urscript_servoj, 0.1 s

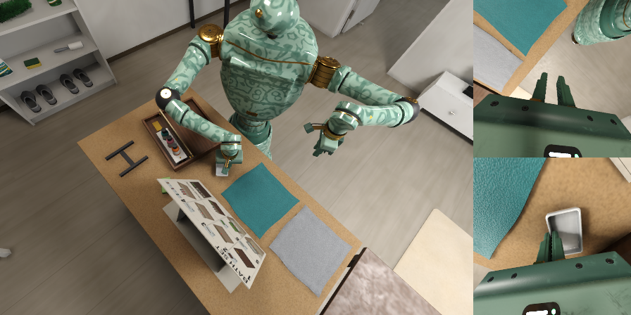R joints 89 18 -96 96 107 -98 92, 464 -31 825, 1 1 -100, 31 -95 0, 3. L joints 119 65 -87 123 153 -127 15, 399 284 1052, 0 0 -100, -100 1 0, 20. Torso joints 266. Base. Camera 891 41 1745, -47 -4 -88, -28 96 10
servoj([1.5504, 0.3068, -1.6706, 1.6825, 1.8728, -1.7134, 1.6059]) # right
rq_move(247) # right
servoj([2.0701, 1.1387, -1.5203, 2.1545, 2.6641, -2.2242, 0.2637]) # left
rq_move(209) # left
set_torso([0.266])
set_base([0.000, 0.000, 0.0000])

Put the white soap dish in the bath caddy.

servoj([1.5556, 0.3088, -1.6701, 1.6867, 1.8784, -1.7160, 1.6082]) # right
rq_move(255) # right
set_base([0.000, 0.000, 0.0003])
